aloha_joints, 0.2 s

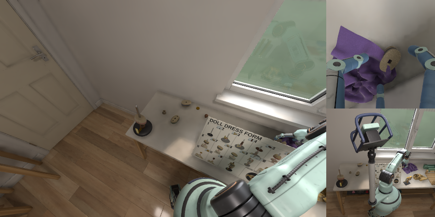R joints 69 70 48 6 59 -63, 225 -640 74, 0 0 -100, 99 -15 0, 98, tips 0 -36 147, 58 34 147, -59 33 147. Torso joints 304. Base. Camera 45 202 790, 61 -6 -79, -10 -99 0
[1.206, 1.228, 0.846, 0.111, 1.038, -1.107, 0.69, 0.000, -0.036, 0.147, 0.058, 0.034, 0.147, -0.059, 0.033, 0.147, 0.304, 0.000, 0.000, 0.000]

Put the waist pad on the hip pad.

[1.202, 1.253, 0.816, 0.111, 1.042, -1.111, 0.69, 0.000, -0.036, 0.147, 0.058, 0.034, 0.147, -0.059, 0.034, 0.147, 0.304, 0.000, 0.000, 0.000]
